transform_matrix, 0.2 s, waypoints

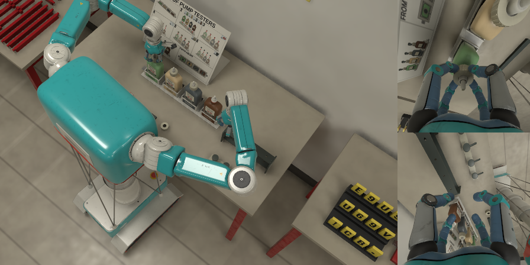R 356 -357 281, 1 1 -100, -49 87 0, 50, tips 0 -32 123, 32 0 123, 0 32 123, -32 0 123. L 425 149 164, 0 1 -100, -18 -98 0, 29, tips 0 20 122, 21 0 122, 0 -22 122, -21 0 122. Base. Camera -311 -728 1796, 33 26 -91, 69 -72 4
right matrix: -0.873 -0.488 0.010 0.356 -0.488 0.873 0.006 -0.357 -0.012 0.000 -1.000 0.281; gripper: 0.050; thumb: 0.000 -0.032 0.123; index: 0.032 0.000 0.123; middle: 0.000 0.032 0.123; ring: -0.032 0.000 0.123
left matrix: 0.984 -0.179 -0.005 0.425 -0.179 -0.984 0.005 0.149 -0.006 -0.004 -1.000 0.164; gripper: 0.029; thumb: 0.000 0.020 0.122; index: 0.021 0.000 0.122; middle: 0.000 -0.022 0.122; ring: -0.021 0.000 0.122
base: 0.000 0.000 0.000

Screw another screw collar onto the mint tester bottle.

right ring: -0.033 0.000 0.123
left matrix: 0.419 -0.908 -0.011 0.423 -0.908 -0.419 0.002 0.149 -0.006 0.010 -1.000 0.164; gripper: 0.014; thumb: 0.000 0.007 0.116; index: 0.001 0.000 0.112; middle: 0.000 -0.004 0.114; ring: -0.002 0.000 0.113
